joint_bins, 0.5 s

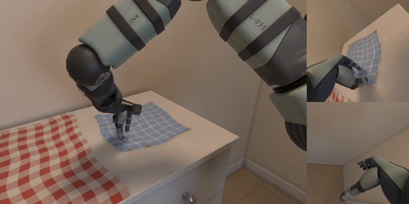R joints 147 -14 50 60 57 -38 -11, 560 50 1210, 0 0 -100, 100 0 0, 81, tips 13 -10 103, 18 89 104, 3 90 105, -11 90 102. L joints 156 37 -89 103 -68 -20 -58, 254 576 998, 0 1 -100, -99 11 0, 15, tips 13 -20 104, 13 -59 106, 6 -37 62, -9 -34 55. Torso joints 733. Camera -224 427 1317, 90 13 -42, 15 -99 1

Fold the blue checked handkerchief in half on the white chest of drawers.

128 128 128 128 128 128 128 255 128 128 128 128 128 128 128 128 128 128 128 128 121 139 135 130 133 138 117 49 128 128 128 128 128 128 128 128 128 128 128 128 128
